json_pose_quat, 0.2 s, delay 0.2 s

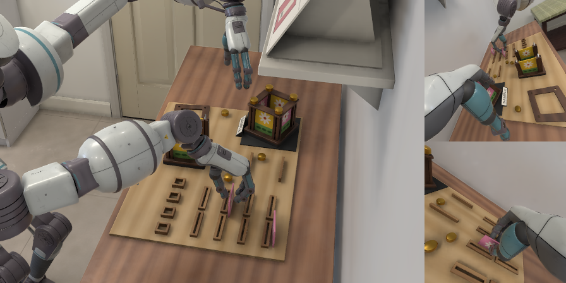R 853 124 65, 4 2 -100, 94 33 4, 16, tips 21 40 153, 34 76 155, 9 76 155. L 652 513 166, 0 -2 -100, -72 70 -1, 119, tips 21 14 152, 30 -130 154, 6 -130 154. Base. Camera 1351 -858 1114, -39 68 -62, 87 49 0
{"right": {"position": [0.853, 0.124, 0.065], "rotation": [0.011, 0.578, 0.816, 0.019], "gripper": 0.016, "thumb": [0.021, 0.040, 0.153], "index": [0.034, 0.076, 0.155], "middle": [0.009, 0.076, 0.155]}, "left": {"position": [0.652, 0.513, 0.166], "rotation": [0.004, 0.389, -0.921, 0.008], "gripper": 0.119, "thumb": [0.021, 0.014, 0.152], "index": [0.030, -0.130, 0.154], "middle": [0.006, -0.130, 0.154]}, "base": [0.000, 0.000, 0.000]}

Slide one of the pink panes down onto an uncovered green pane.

{"right": {"position": [0.853, 0.125, 0.066], "gripper": 0.005, "thumb": [0.021, 0.044, 0.153], "index": [0.034, 0.069, 0.155], "middle": [0.009, 0.070, 0.155]}, "left": {"position": [0.652, 0.514, 0.166]}}
